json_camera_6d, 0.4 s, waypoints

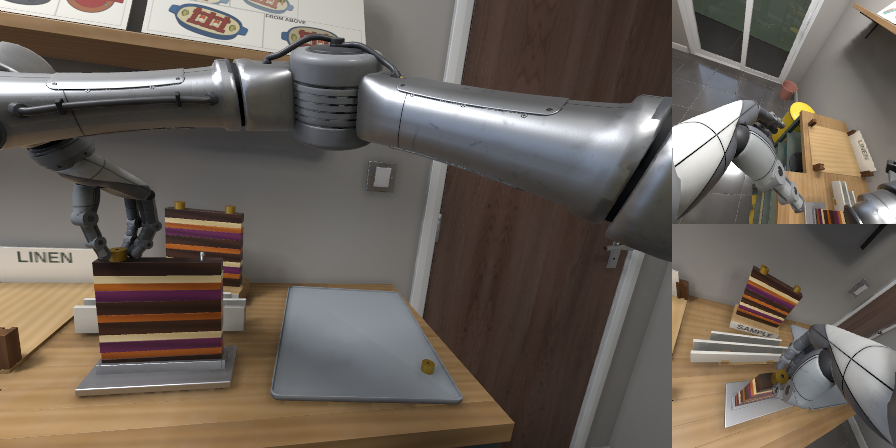R -330 37 480, -9 97 21, 43 -15 89, 18, tips 16 34 134, 24 69 135, 5 67 135, -11 63 132. L -371 -52 154, -18 39 90, 89 -33 31, 104, tips 9 10 133, 25 -112 135, 7 -113 135, -11 -113 131. Base. Camera 386, 9 -97 -21
{"right": {"position": [-0.330, 0.037, 0.480], "rotation": [-0.899, -0.170, 0.403, 0.427, -0.149, 0.892], "gripper": 0.018, "thumb": [0.016, 0.034, 0.134], "index": [0.024, 0.069, 0.135], "middle": [0.005, 0.067, 0.135], "ring": [-0.011, 0.063, 0.132]}, "left": {"position": [-0.371, -0.052, 0.154], "rotation": [-0.421, -0.860, 0.288, 0.890, -0.330, 0.315], "gripper": 0.104, "thumb": [0.009, 0.010, 0.133], "index": [0.025, -0.112, 0.135], "middle": [0.007, -0.113, 0.135], "ring": [-0.011, -0.113, 0.131]}, "base": [0.000, 0.000, 0.000]}

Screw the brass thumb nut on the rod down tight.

{"right": {"position": [-0.328, 0.038, 0.481], "rotation": [-0.982, -0.051, -0.179, -0.164, -0.220, 0.962], "gripper": 0.028, "thumb": [0.015, 0.027, 0.134], "index": [0.025, 0.074, 0.135], "middle": [0.006, 0.074, 0.134], "ring": [-0.011, 0.072, 0.132]}, "left": {"position": [-0.370, -0.053, 0.155], "rotation": [-0.419, -0.861, 0.289, 0.891, -0.329, 0.314], "gripper": 0.104, "thumb": [0.009, 0.010, 0.133], "index": [0.025, -0.112, 0.135], "middle": [0.007, -0.113, 0.135], "ring": [-0.011, -0.113, 0.131]}, "base": [0.000, 0.000, 0.000]}
